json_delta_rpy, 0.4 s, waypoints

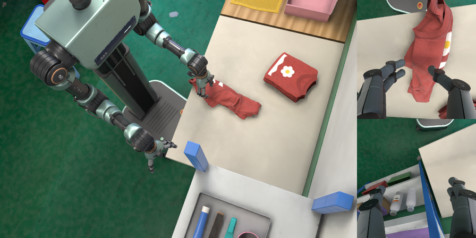R 450 -224 224, 18 0 -98, 0 100 0, 126, tips 0 -75 146, 12 74 147, -12 74 147. L 373 183 92, 17 -3 -98, -18 98 -6, 46, tips 0 32 146, 12 -31 147, -12 -31 147. Base. Camera 874 -245 1695, -31 13 -94, 76 63 -16

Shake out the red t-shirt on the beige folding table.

{"right": {"position": {"x": -0.2, "y": -0.2, "z": 0.0}, "rotation": {"roll": 0.1, "pitch": 0.0, "yaw": 0.0}}, "left": {"position": {"x": 14.7, "y": 5.3, "z": -9.9}, "rotation": {"roll": 2.2, "pitch": 4.6, "yaw": -0.8}, "thumb": {"thumb_x": 0.0, "thumb_y": 0.6, "thumb_z": -0.8}, "index": {"index_x": 0.0, "index_y": -0.5, "index_z": 0.0}, "middle": {"middle_x": 0.0, "middle_y": 0.2, "middle_z": 0.0}}, "base": {"forward": 0.0, "left": -0.2, "turn_left": 0.0}}
